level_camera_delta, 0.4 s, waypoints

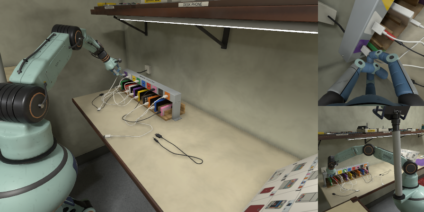R -276 403 1260, 48 81 35, -62 59 -51, 10, tips 0 29 103, 5 0 142, -5 0 142. Base. Camera 536, 0 46 89, 100 -1 0

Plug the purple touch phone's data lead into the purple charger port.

R508500505500500499508t500501500i485495489m515494490 B500500500
